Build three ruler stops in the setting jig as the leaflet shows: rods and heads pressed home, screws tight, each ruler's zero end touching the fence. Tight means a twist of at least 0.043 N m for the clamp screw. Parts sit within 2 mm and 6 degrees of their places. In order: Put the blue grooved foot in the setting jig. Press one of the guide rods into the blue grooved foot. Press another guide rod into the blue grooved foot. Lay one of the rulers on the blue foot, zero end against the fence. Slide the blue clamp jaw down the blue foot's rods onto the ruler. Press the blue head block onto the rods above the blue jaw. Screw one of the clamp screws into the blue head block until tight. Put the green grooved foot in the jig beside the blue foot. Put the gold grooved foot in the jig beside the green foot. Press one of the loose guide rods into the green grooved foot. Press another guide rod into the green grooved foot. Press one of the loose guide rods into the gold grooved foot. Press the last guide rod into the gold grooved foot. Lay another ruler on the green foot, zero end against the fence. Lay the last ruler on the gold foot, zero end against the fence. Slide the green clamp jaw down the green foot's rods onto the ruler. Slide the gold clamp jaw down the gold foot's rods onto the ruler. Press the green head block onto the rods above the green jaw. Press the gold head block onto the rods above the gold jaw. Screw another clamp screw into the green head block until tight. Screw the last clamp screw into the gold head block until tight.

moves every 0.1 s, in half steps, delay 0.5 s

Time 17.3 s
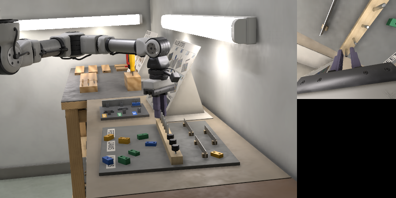C512 R503589600499600500436500423020e426528646

hold
hold
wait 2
R500480500
R500462500
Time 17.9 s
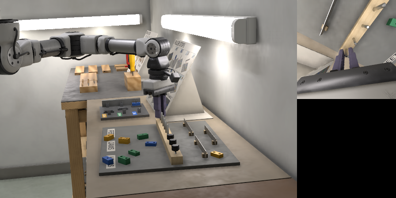C512 R503589600499600500436500423006e426528646

R499458504500498500500
R496470512500496500500
R489482534500488500500e477498510
R481488558500482500500
R475492584500474500500
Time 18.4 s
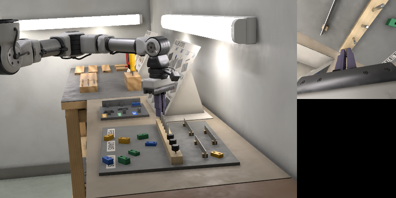C512 R503587600500600500436500423005e426527646

R471494598500470500500
R469496607500466500500
R468498609500466500500
R468500609502466501500
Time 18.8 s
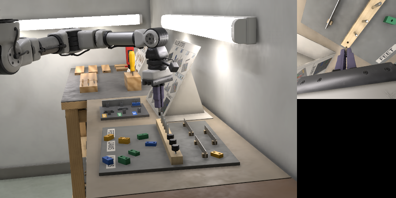C512 R502581604500600500440500420005e424524647

R467500608502466501500
R467500608500466500500
R467500608500466500500
R469502607500468500500e466506505
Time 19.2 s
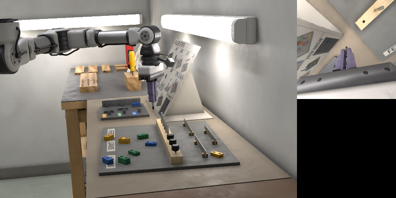C512 R497580624500600500458500409005e412524651

R469502607502468501500e475510504
R469506604502468501500e480508503
R471508596500470500500
R476516575500476500500
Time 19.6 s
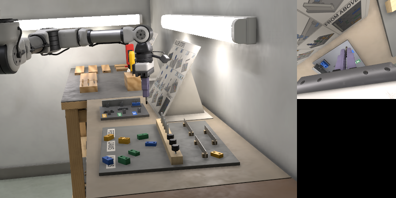C512 R490580646500600499481499402005e402523654

R484518551500482500500
R494512525502490501500
hold
hold
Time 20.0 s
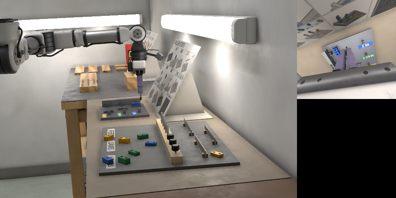C512 R484581667499600500504500400005e396525655

hold
hold
R500500500
R500502500
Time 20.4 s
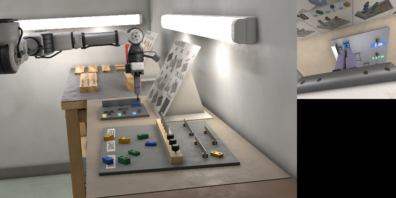C512 R481583677499600499515499401005e395526655

R501506498
R501512498
R501512498
R500512500
R500512500
R500512500
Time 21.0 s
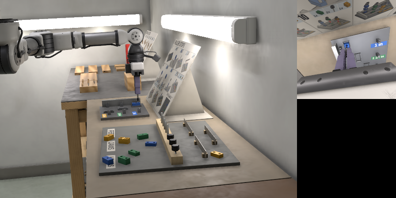C512 R481584677499600500514500401005e395526655

R500508500
hold
hold
R500508500
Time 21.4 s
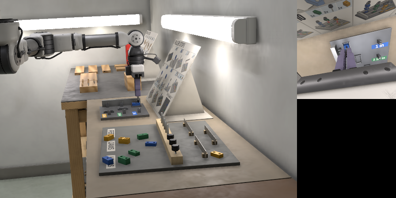C512 R482586676499600500514500401005e395527655

R500514500
R500518500
R500522500
R500524500
hold
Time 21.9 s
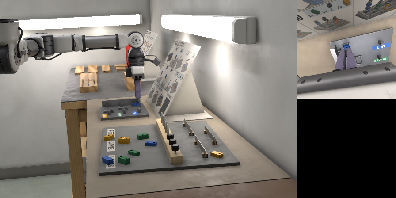C512 R482587676499600500514500401005e395528655

hold
R500510500
R500504500500500500510
R500502500
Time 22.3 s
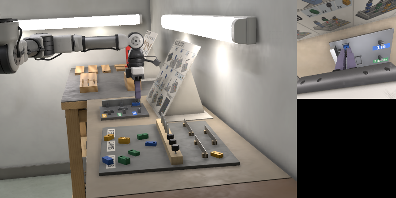C512 R482588676499600500514500401005e395528655

hold
hold
hold
hold
hold
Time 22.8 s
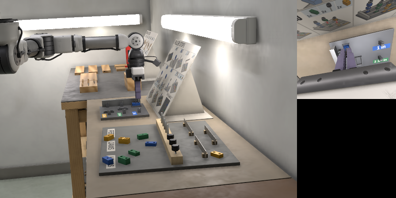C512 R482588676499600500514500401005e395528655

hold
R500478500
R500458500
R498450499
R500458493
R507472478
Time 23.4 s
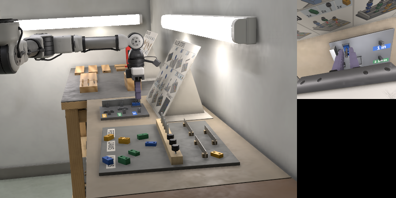C512 R482588676499600500514500401015e395528655

R514484455500502500505
R521492426
R525494406500502500500
R529494394
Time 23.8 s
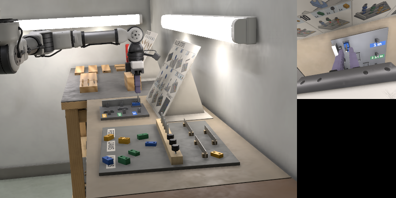C512 R482581676500600500514500401015e395525655

R531496393499502502500
R530498390
R530498390500502500500e539506494
R530498390498502499500e543504492
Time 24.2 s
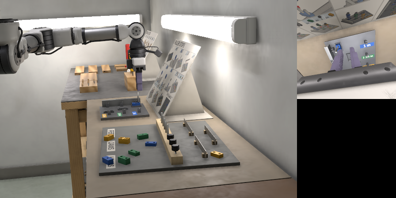C512 R485578665500600500514500401020e395522655

R529498392498502499500e547502490
R529500392
R530500390500502500500
R532502391
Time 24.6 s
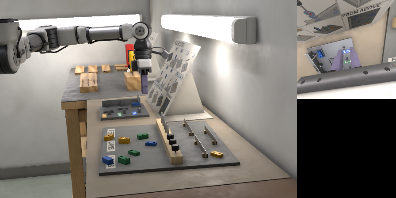C512 R490577643499600500512500401020e401521654

R531502393499504502500
R528504396
R526508402498502499500
R520512423
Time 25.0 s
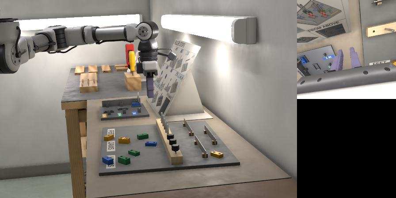C512 R496576621500600500511500401020e410521652

R514516448
R508512476
hold
R500500500
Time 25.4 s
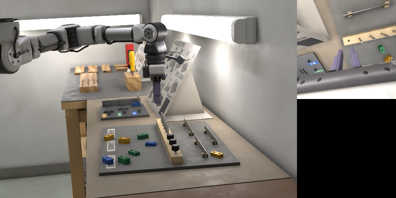C512 R502577600499600500509500400020e424521647

hold
hold
R500512500
R500526500
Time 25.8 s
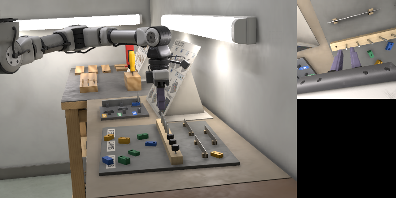C512 R504580591500600500509500400020e431521643

R500536500
R502536501e504524498
R500532500
R500526500
R500512500
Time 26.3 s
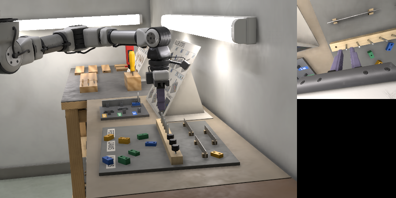C512 R504581590500600500509500400020e431522643

hold
hold
R500500500500500500480
hold
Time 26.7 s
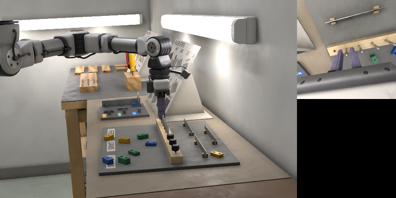C512 R504588590499600500509500400020e431526643

hold
hold
hold
hold
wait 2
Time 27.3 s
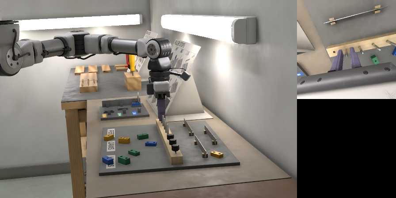C512 R504589591500600500509500400019e431527643

R500480500
R499462502
R498458506
R495468514
R489478534
R481486558
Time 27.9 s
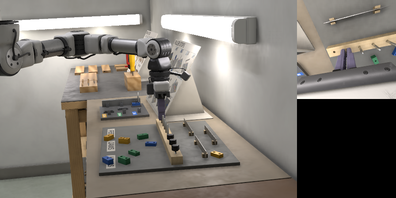C512 R504589591500600500509500400005e431527643

R471490581
R468492596502498501500
R465492604
R465494606
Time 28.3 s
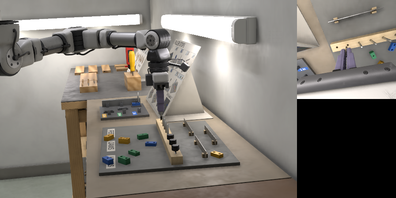C512 R504581592500600500509500400005e430523643

R464494608500498500500e433506520
R464494608
R464494608500498500500
R463496605500498500500
